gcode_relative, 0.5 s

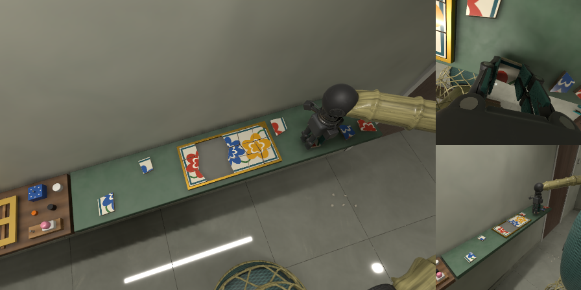R 555 -384 49, 0 0 -100, -5 -100 0, 40. Base. Camera 320 42 856, 39 -13 -91, -39 -92 -4

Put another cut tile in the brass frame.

G91 G1 X38.0 Y96.7 Z12.6 A-0.2 B0.1 C0.5 S34.2
